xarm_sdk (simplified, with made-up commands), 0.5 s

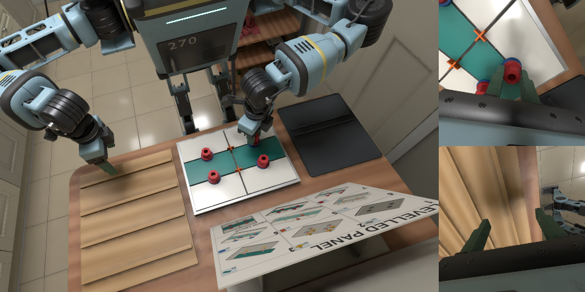R 400 -346 106, 1 1 -100, -100 0 -1, 81. L 447 69 58, 1 -1 -100, -59 81 -1, 28. Base. Camera 811 -108 701, -50 9 -86, 30 95 -7
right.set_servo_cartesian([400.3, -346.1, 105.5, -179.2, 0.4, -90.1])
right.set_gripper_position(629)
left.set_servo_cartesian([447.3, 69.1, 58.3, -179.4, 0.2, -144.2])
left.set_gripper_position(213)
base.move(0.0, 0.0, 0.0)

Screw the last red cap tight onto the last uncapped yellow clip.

right.set_servo_cartesian([400.2, -346.1, 105.5, -179.2, 0.4, -90.1])
left.set_servo_cartesian([447.3, 69.0, 58.1, -179.7, 0.4, -212.3])
left.set_gripper_position(0)
base.move(-0.1, -0.1, 0.0)
